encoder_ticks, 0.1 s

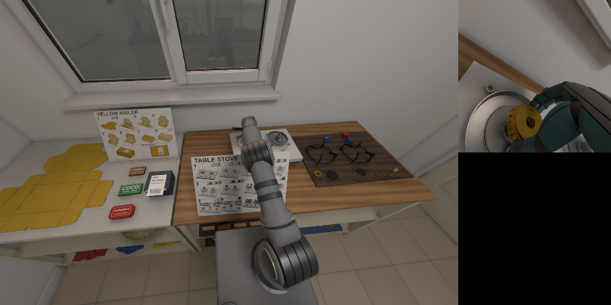R joints -12 62 -24 57 7 29 25, 699 -35 111, 1 -1 -100, 92 -40 2, 52, tips 13 6 105, 20 71 106, 6 71 106. Torso joints 585. Base. Head -6 49. Camera 18 151 754, 66 -7 -75, -10 -100 0
1913,2754,1774,2700,2124,2374,2335,52,13,6,105,20,71,106,6,71,106,585,0,0,2048,1983,2603

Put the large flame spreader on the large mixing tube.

1913,2753,1774,2702,2124,2373,2334,54,13,6,105,20,73,106,6,73,105,585,0,0,2048,1983,2602
